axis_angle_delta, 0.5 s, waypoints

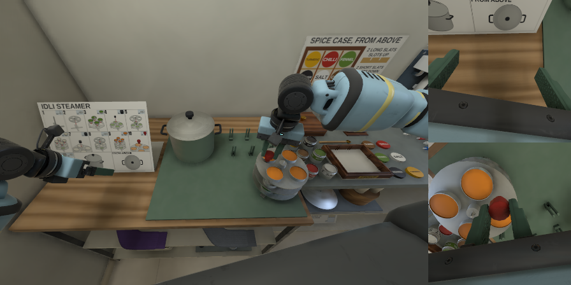R 444 -261 198, 1 1 -100, 49 87 1, 27. L 530 304 163, 46 -22 -86, -43 -90 0, 110. Base. Head -12 45. Camera 164 -17 572, 69 -15 -71, -21 -98 0

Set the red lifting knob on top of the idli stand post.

right position: -3.0 -5.7 0.0; rotation: -0.01 0.02 1.00 17.6; gripper: 0.0
left position: 0.0 0.0 0.0
base: 0.0 0.0 0.0
